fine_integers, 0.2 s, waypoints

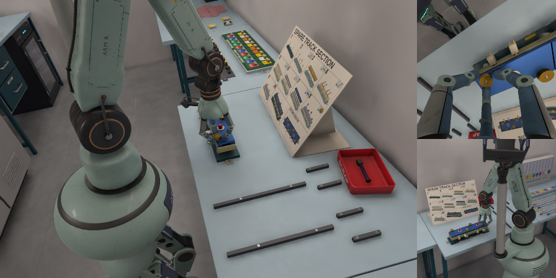R 277 110 87, 0 0 -100, 86 51 0, 30, tips 0 -23 146, 20 12 146, -20 12 147. Base. Camera 179 -620 677, 7 77 -63, 97 -20 -13
27728,11019,8718,-15490,-27304,-48,3032,0,-2285,14648,2025,1179,14634,-2009,1159,14677,0,0,0

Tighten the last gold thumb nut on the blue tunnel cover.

27743,11009,8712,-8293,-30270,-37,3048,0,-2217,14645,2031,1193,14629,-2025,1157,14672,-20,1,1
